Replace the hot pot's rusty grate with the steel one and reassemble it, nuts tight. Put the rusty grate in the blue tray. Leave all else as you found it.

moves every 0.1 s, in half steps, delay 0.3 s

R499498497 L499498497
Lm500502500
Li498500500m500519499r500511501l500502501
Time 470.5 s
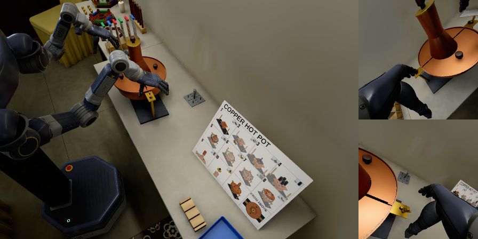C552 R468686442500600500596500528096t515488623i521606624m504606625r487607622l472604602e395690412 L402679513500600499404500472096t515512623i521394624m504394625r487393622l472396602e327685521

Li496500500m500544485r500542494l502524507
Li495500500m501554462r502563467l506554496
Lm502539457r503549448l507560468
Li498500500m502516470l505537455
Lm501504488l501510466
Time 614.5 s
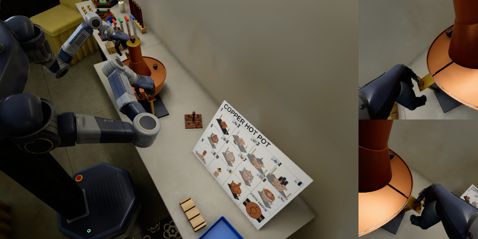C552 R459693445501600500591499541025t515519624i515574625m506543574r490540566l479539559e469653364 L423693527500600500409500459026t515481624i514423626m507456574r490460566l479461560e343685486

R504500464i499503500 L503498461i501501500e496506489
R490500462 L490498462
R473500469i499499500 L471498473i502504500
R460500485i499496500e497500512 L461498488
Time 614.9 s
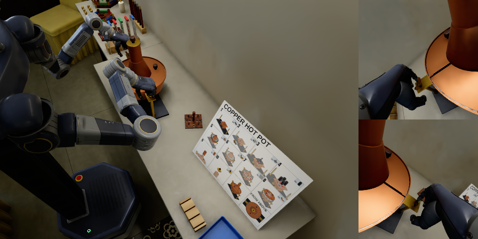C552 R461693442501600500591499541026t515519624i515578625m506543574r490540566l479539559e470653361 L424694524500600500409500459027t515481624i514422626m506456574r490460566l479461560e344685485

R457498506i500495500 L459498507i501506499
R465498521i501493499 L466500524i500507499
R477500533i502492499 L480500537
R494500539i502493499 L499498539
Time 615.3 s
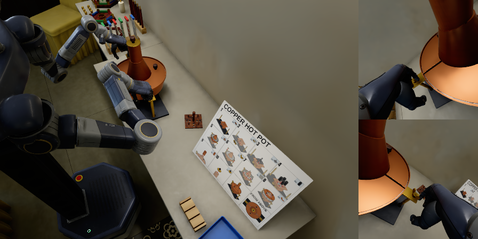C552 R456694438501600500591499541028t515519624i513581626m506543574r490540566l479539559e470654359 L419693520500600500409500459027t515481624i516421626m506456574r490460566l479461560e341688480

R513500537i502496500 L517498535i499501500
R529500527 L531500524i499499500
R540500510i501501501 L539502507i498496500
R540500490i500504501e511492477 L537500489i498494501
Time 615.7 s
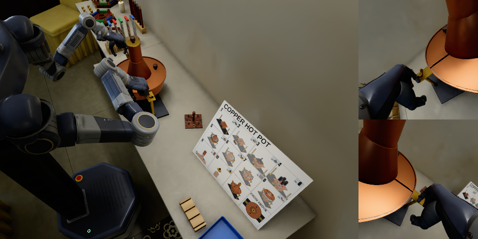C552 R452693445501600500591499541024t515519624i515572624m506543574r490540566l479539559e468654366 L416693527500600500409500459023t515481624i516430625m506456574r490460566l479461560e339686481

R533500474i499505501 L530500470i499493501
R517500466i499506501 L516498463i500494501e502504496
R499500466i499506501 L499498466
R488500470i498505500 L490496475i501498500
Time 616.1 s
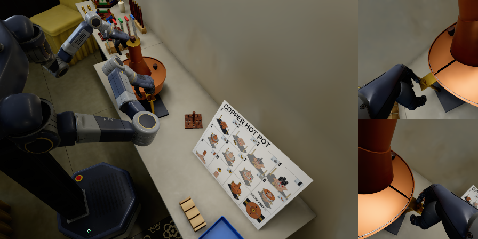C552 R460694446501600500591499541023t515519624i516570625m506543574r490540566l479539559e469653365 L423694528500600500409500459024t515481624i514428625m507456574r490460566l479461560e343684486

R484498474
R481498480 Li501503500
R476500486i499495500 Li501504500
R475500492i500493499 Li501505500
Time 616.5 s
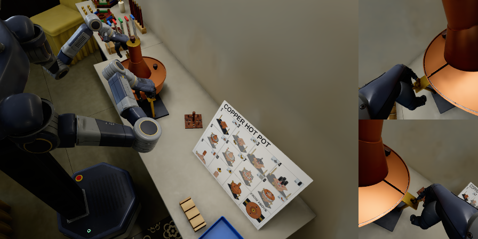C552 R460694441501600501591499541028t515519624i515580626m506543574r490540566l479539559e470654359 L423694523500600500409500459028t515481624i514420626m506456574r490460566l479461560e342685484

R474500499i500489499 L496498494i502506500
R474500503i501484499 Li502506500
R476500508i502481499 Li502506499
R477500507i504477499 Li501506499
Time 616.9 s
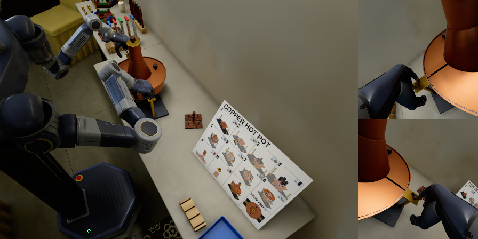C552 R457694439501600500591499541032t515519624i513587625m506543574r490540566l479539559e470655359 L424694523500600500409500459028t515482624i514421626m506456574r490460566l479461560e342685484

R478500505i504475499
Ri505472498 Li500505500
Ri505470497
Ri505468496
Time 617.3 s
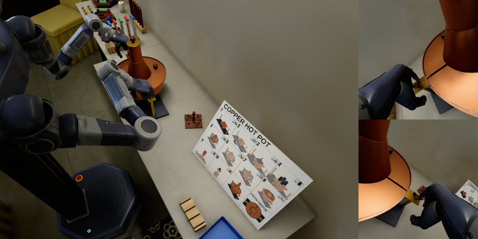C552 R456694440502600500592498539032t515519624i512588625m506543574r490540566l479539559e469655362 L424694523500600500409500459026t515482624i515424625m506456574r490460566l479461560e342686484

R477500502i506467495
Ri506465494
Ri506464493
Ri506463493
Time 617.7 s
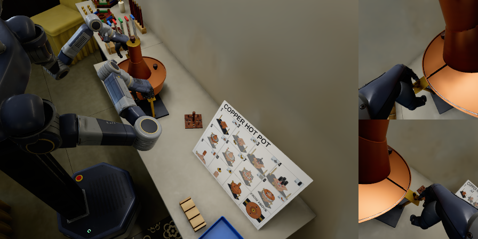C552 R457694440502600500592498539031t515519624i512586625m506543574r490540566l479539559e469655362 L424694523500600500409500459026t515482624i515425626m506456574r490460566l479461560e342686484

Ri507462492
Ri507462491 Li501505499
hold
hold
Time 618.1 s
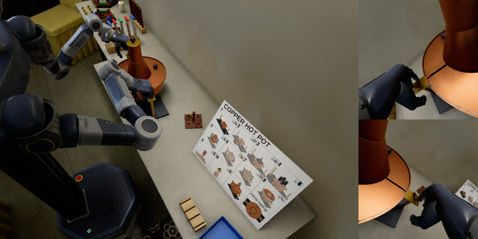C552 R457694440502600500592498538029t515519624i513583625m506543574r490540566l479539559e469655362 L424694523500600500409500459026t515482624i515425626m506456574r490460566l479461560e342686484

R477500498e503496495 L487500494
R483500490 L482498487
R489496486 L477498487
R492488485 L476498491
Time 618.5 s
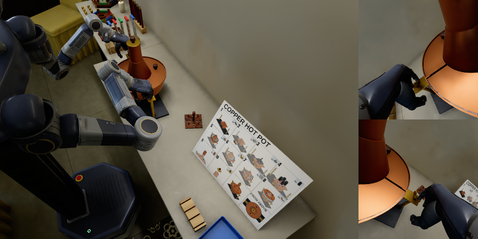C552 R457694440502600500592498538026t515519624i515577625m506543574r490540566l479539559e469655362 L424694522500600500409500459026t515481624i515425625m506456574r490460566l479461560e342686484

R491474487 L476498495
R492464489i501479492 L475498501i500511499
R506460496i498512504 L478500505i500515499
R514464502i496525508 L480500508i500519498
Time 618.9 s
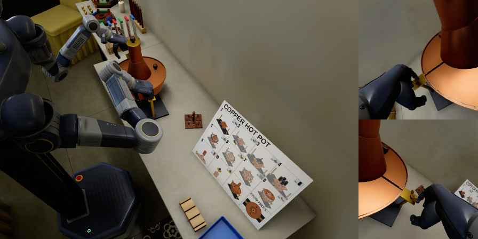C552 R459692437501600500592499540017t515519624i519558622m506543574r490540566l479539559e470654359 L421694521501600500409501459029t515481624i515419626m506456574r490460566l479461560e341687481

R513470504i497524507e508476502 Li500521498
R510474503e506480501 Li499523497
R502484501 Li499524497
Li500526496
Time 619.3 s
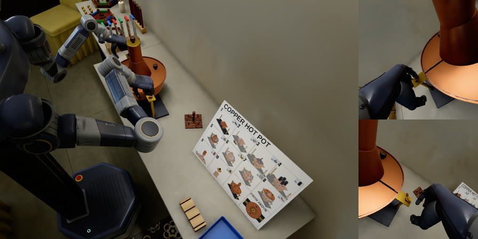C552 R460684437500600500591499541021t515519624i516566624m506543574r490540566l479539559e471651358 L419694521501600500408501461031t515482624i516415626m506456574r490460566l479461560e340687480

R496498500 Li500527496
Li500528495
Li500529494
Li501530494
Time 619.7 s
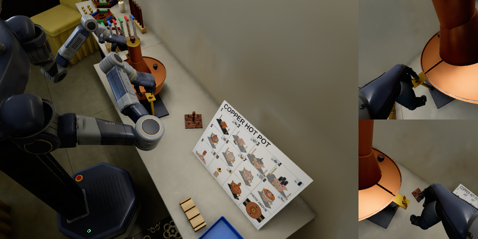C552 R462682437500600500591499541025t515519624i515574626m506543574r490540566l479539559e472648358 L420694521501600500408501461030t515482624i516417626m506456574r490460566l479461560e340687480

R494498499 Li502530494
R491498500 Li502531493
Li503531493
Li503532492
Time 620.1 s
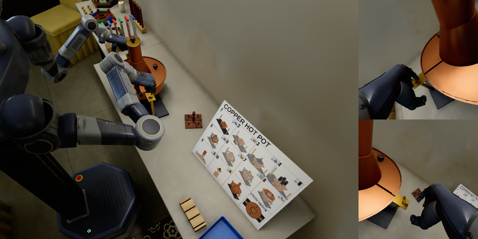C552 R462682437500600500591499541025t515519624i515574626m506543574r490540566l479539559e472648358 L420694521501600500408501461028t515482624i515419626m506456574r490460566l479461560e340687480

R494496499 Li503532492
Li503533492
Rt500499500i500502500m500500501
Rt500494501i501508501m499500508 Li503533491
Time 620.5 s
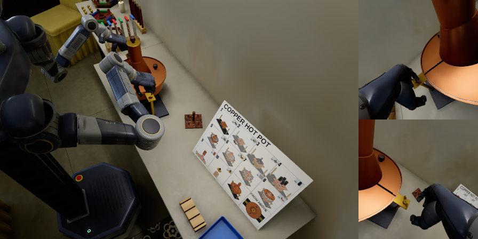C552 R462682438500600500591499541025t515519624i515574626m506543574r490540566l479539559e472648359 L420694521501600500408501461028t515481624i515421626m506456574r490460566l479461560e340687480

Rt500484501i503516501m498507527
Rt500475500i505524500m499533545
Rt501476498i506522498m499557540
Ri505513497m501547520 Li504533491
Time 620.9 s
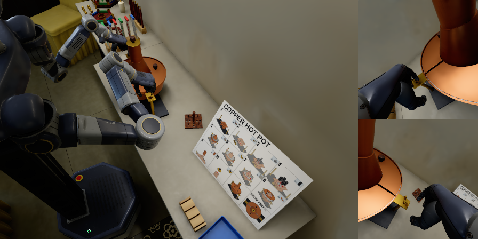C552 R461682438500600500591500541031t515515625i516580626m506543580r490540566l479539559e472648359 L420694521501600500408501461027t515481624i515422626m506456574r490460566l479461560e340687480

Rm503531503
Rm502513499
Ri501504499m501507500
R496494498t500506501i501496500m500490500 L480500504i503533490
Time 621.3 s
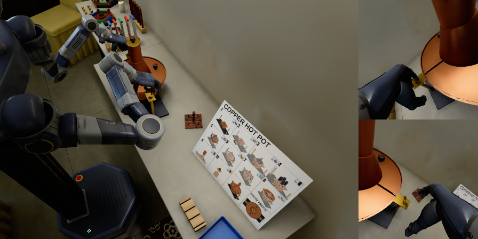C552 R461682438500600500591500541096t515489623i523603625m505597626r490540566l479539559e472648359 L420694521501600500408501461027t515481624i515422626m506456574r490460566l479461560e340687480

R503480499t500511501i501490500m500487500 L490500497
R516474499t500515501m500488500 L499498493
R540482499t500512500i500495498m500488500 L503492495
R564492500500498500500t499511500i500493499m500488500 L503482495i504524492
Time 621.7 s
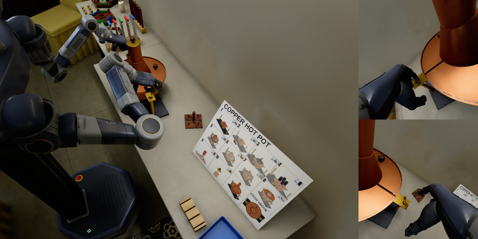C552 R462681438500600500591500541092t515492624i524599627m506599625r490540566l479539559e472648359 L420694521501600500408501461027t515481624i514423625m506456574r490460566l479461560e340687480

R580498499t499512500i500489500m500488500e508490466 L508470493i498493503
R590502497500498500500t500512500i500488500m500488500e508490466 L508466497i497476508
R592502498500496500500t500510500i500488500m500488500e504494473 L496470509i497475507
R589500499t500509500i500488500m500488500e502496481 L481472522i499484503
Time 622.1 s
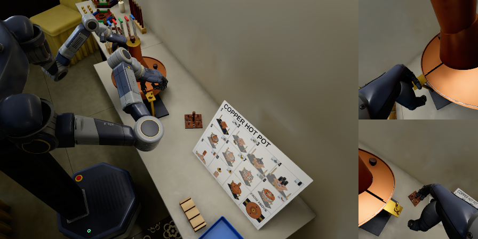C552 R472678438500600500591500542062t515508624i524587625m506583625r490540566l479539559e473646356 L421691520500600500409500459011t515481624i518453617m507456574r490460566l479461560e341686482

R587504500503498499500t500509500i500488500m500495500e502498483 L467470531
R583516498t500509500i500494500m500495500e501502489 L460468532
R579530498501498498500t500504500i500496500 L456468532
R572546499t500500499m500499500 L449468531
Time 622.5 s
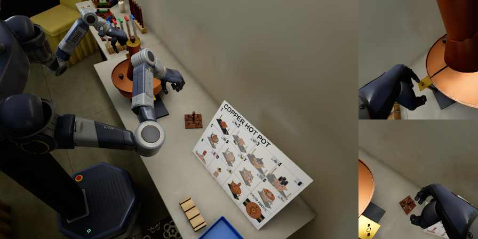C552 R493679438500600500590500544034t515521625i524571626m506568625r490540566l479539559e474644350 L420685523500600500409500459025t515481624i515426625m507456574r490460566l479461560e342682487

R558562499501498498500t501505499i499496499m500497499r500500499 L447470528
R543574498t500502500i500499500m500499500r500500501 L448472526e474480508
R526580497m500500501r500500501 L449474522
R512580497m500501500e489530504 L454476518
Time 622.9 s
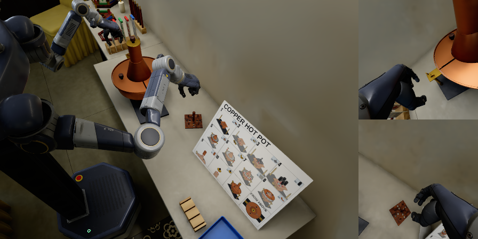C552 R510687439500600500589500545024t515527624i524566626m506566625r490540566l479539559e474646349 L410678531500600500409500459025t515482624i515425625m506456574r490460566l479461560e338679491

R504570497 L460480514
R501554498 L468484511
R498538499 L479488507
R498524499 L485490504
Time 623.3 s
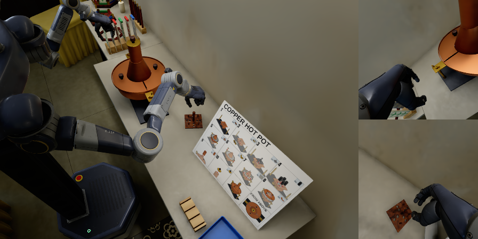C552 R515704438500600500589500545021t515529624i524565626m506565625r490540566l479539559e472653349 L399673536500600500409500459025t515482624i515425625m506456574r490460566l479461560e333675492

R499510497
L496498498
hold
hold
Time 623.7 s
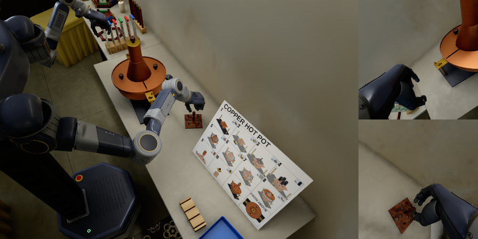C552 R515712439501600500589499545022t515528624i524565626m506565625r490540566l479539559e470657350 L395671538500600500409500459025t515482624i515425625m506456574r490460566l479461560e331673492

hold
L499498497
hold
R502498496
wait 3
R500514496499498502500
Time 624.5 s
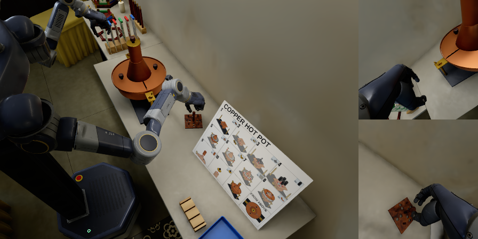C552 R516712438501600500589499545022t515528624i524565626m506565625r490540566l479539559e470658350 L395671538500600500409500459025t515482624i515425625m506456574r490460566l479461560e331673492

R503528495
R502532496
R499528497
R497526496
R499522497
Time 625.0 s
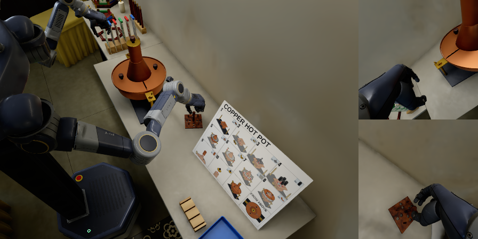C552 R516715438500600500589500546022t515528624i524565626m506565625r490540566l479539559e469659350 L395671538500600500409500459025t515482624i515425625m506456574r490460566l479461560e331673492

R499512497
hold
hold
hold
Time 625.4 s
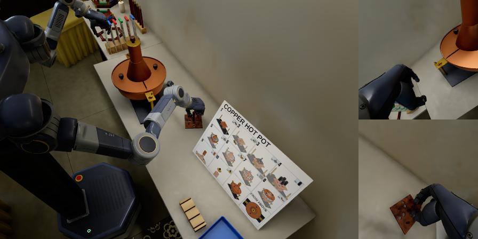C552 R516721438500600500589500546022t515528624i524565626m506565625r490540566l479539559e468661351 L395671538500600500409500459025t515482624i515425625m506456574r490460566l479461560e331673492

Rt500505500i500494500m500496500
hold
Rt500505500i500494500m500496501
Rt500505500i500494500m500496501
Rt500504500i500494500m500495500
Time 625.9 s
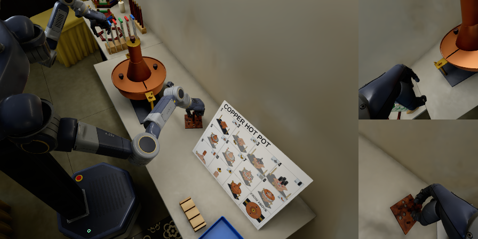C552 R516722438500600500589500546017t515531624i524562626m506563625r490540566l479539559e468662351 L395671538500600500409500459025t515482624i515425625m506456574r490460566l479461560e331673492

Rt500500499i500493500m500494500
Rt500499499m500494499
Rt500499500i499498499m500494500
Rt500505499i499495498m500499499r500500499
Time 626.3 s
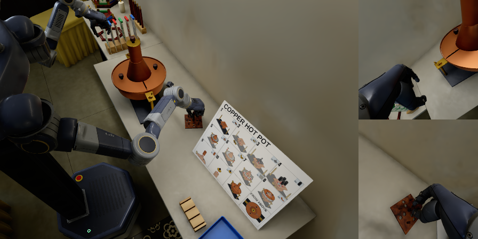C552 R516722438500600500589500546006t515535625i524555626m506557626r490540566l479539559e468662351 L395671538500600500409500459025t515482624i515425625m506456574r490460566l479461560e331673492

Rt501510498i499495498m500499499r500500497l500500498
R499494497i499497499e504492502
R499484497i499499499m500499499r500500497l501500497e505488498
R499466497t503511497r500500497e508486497
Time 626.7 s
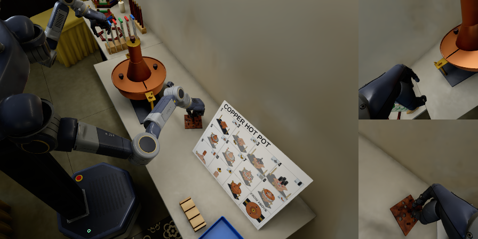C552 R516722438500600500589500546004t514533625i524550626m506553625r490540566l479539559e468662351 L395671538500600500409500459025t515482624i515425625m506456574r490460566l479461560e331673492

R499450497t503511497m499497498r500500497l501501498e509480495
R493438488t503512496i499497499r500500497l500500498e510480485
R480434468500504500500r500500497l500500498e509484467
R463448444500510500500l500500498e503496448
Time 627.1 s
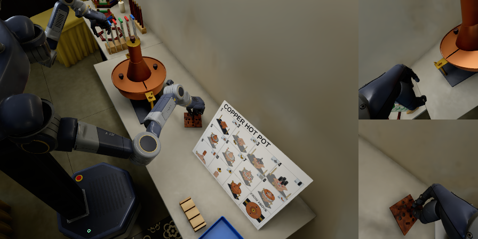C552 R516717438500600500589500546003t514534625i524550626m506554625r490540562l479540556e469660350 L395671538500600500409500459025t515482624i515425625m506456574r490460566l479461560e331673492

R450472425500514500500m500496498r500501497l500501498e493510432
R442490414500516500500e483520425
R439494411499516502500e476524426
R440496409499516502500t501510497r500501499l500501499e470522428
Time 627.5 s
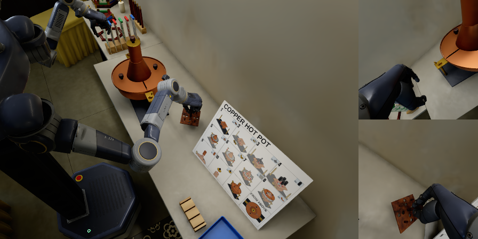C552 R511706430500600500591500542001t515536624i523550626m506554625r490540559l479540553e470657342 L395671538500600500409500459025t515482624i515425625m506456574r490460566l479461560e331673492

R444496409499516502500e467520426
R453494404499518502500e462516426
R465496399499518502500r500501499e455514423
R480496395500518500500e449508422
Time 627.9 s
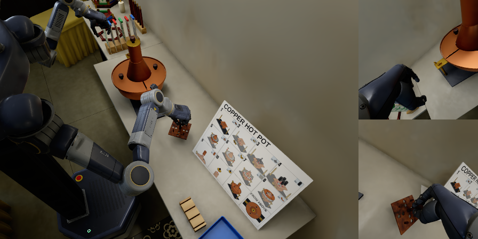C552 R498705410500600500595500530001t515536624i523550626m506554625r490541557l478541552e465662326 L395671538500600500409500459025t515482624i515425625m506456574r490460566l479461560e331673492

R493496395500520500500e446502423
R508496395499520502500e445496429
R521498397499518502500e444490436
R533498400500516500500e447486444
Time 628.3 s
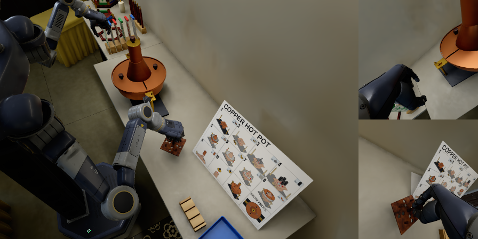C552 R492704389501600500599499517001t515536624i523550626m506554625r490542556l478542551e455665308 L395671538500600500409500459025t515482624i515425625m506456574r490460566l479461560e331673492

R542498405500516500500e456486454
R548496405497516501500e463488462
R548496405497516501500e468486469
R547496407500516500500e471484473
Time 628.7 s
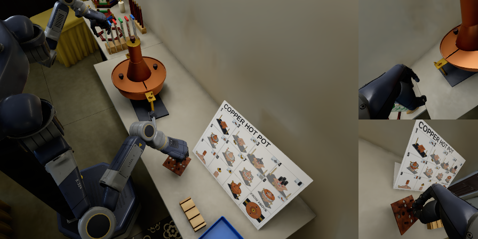C552 R498704366500600500600500503001t515536624i523550626m506554625r490542556l478542551e442663293 L395671537500600500409500459025t515482624i515425625m506456574r490460566l479461560e331673492

R549496408501516498500e476484477
R549496408501516498500e480486482
R549496408500516500500e487486485
R549494408500514500500e493484488
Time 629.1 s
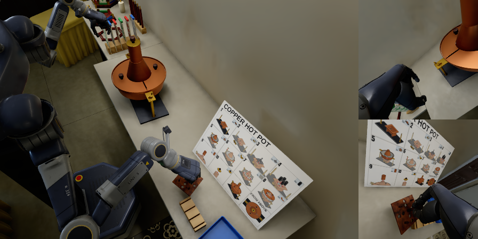C552 R509704346499600500600501491001t515536624i523550626m506554625r490542556l478542551e434661286 L395671537500600500409500459025t515482624i515425625m506456574r490460566l479461560e331673492

R547494407498516499500e497486492
R547496407498516499500e503486495
R548496410501516498500e508486497
R547496412501516498500e513486500
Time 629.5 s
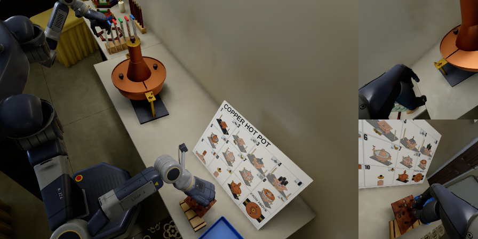C552 R520704325499600500598501480001t515536624i523550626m506554625r490542556l478542551e431657283 L395671537500600500409500459025t515482624i515425625m506456574r490460566l479461560e331673492

R544494413498514499500e517486502
R541496420498512499500t500510497i500499499r499501500e518488504
R535496432501512498500e520488505
R523502451501510498500
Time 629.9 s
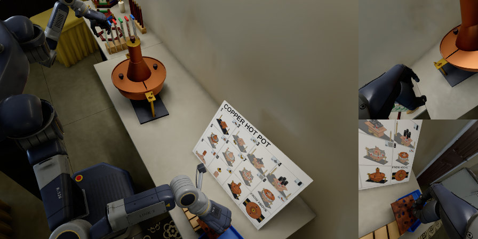C552 R531704305499600500595501468001t515536624i523550626m506554625r490542556l478542551e432654282 L395671537500600500409500459025t515482624i515425625m506456574r490460566l479461560e331673492

R512510475
R503512493498502499500
R498506499
hold
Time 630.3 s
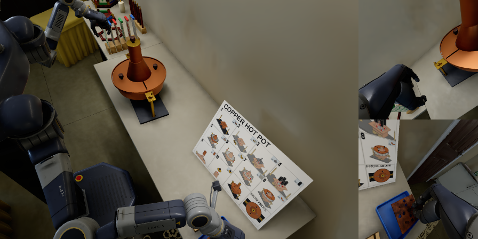C552 R538705292500600501592501461001t514536624i524549625m506554625r490543556l478542551e436652283 L395671537500600500409500459025t515482624i515425625m506456574r490460566l479461560e331673492

hold
R498494499
hold
hold
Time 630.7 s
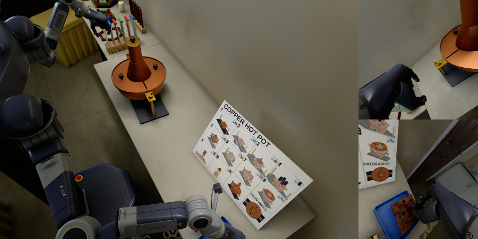C552 R538707292500600500592500460001t514536624i524549625m506554625r490543556l478542551e437653284 L395671537500600500409500459025t515482624i515425625m506456574r490460566l479461560e331673492

hold
hold
R496494503
hold
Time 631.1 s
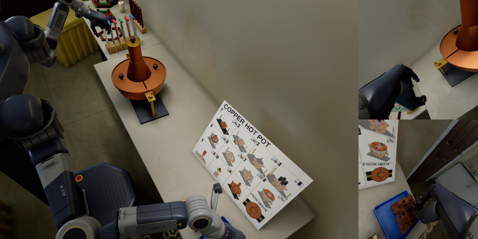C552 R538707292500600500592500460001t514536624i524549625m506554625r490543556l478542551e437653284 L395670537500600500409500459025t515482624i515425625m506456574r490460566l479461560e331673492

hold
R496496500
hold
R497498501500498500500
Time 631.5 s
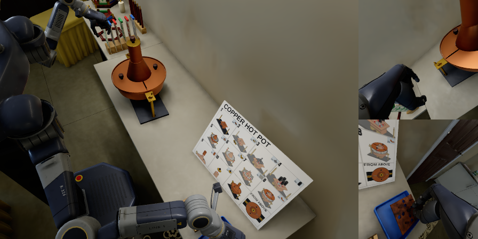C552 R538707292500600500592500460001t514536624i524549625m506554625r490543556l478542551e437653284 L395671537500600500409500459025t515482624i515425625m506456574r490460566l479461560e331673492

R496500505500494500500t502510497i500501500m500495497
R493504510501490498500
R491512509501490498500
R493520505500492500500
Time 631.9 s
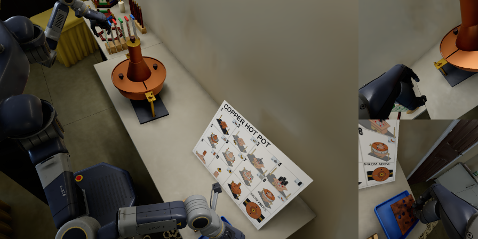C552 R538707292500600500592500461001t514536624i524549625m506554625r490543556l478542551e437653284 L395671537500600500409500459025t515482624i515425625m506456574r490460566l479461560e331673492

R496524503
R499526502
R499526502e502508505
R497526501e502506505
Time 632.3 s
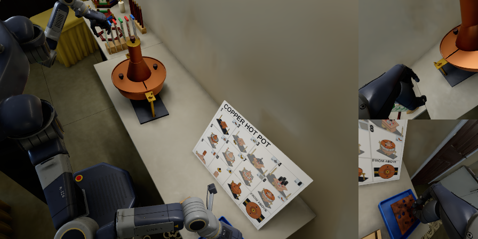C552 R537711294500600500595500467001t514536624i524550625m506554625r490543556l478542551e435656284 L395670537500600500409500459025t515482624i515425625m506456574r490460566l479461560e331673492

R496524498e502508505
R498520499
R497510501
hold
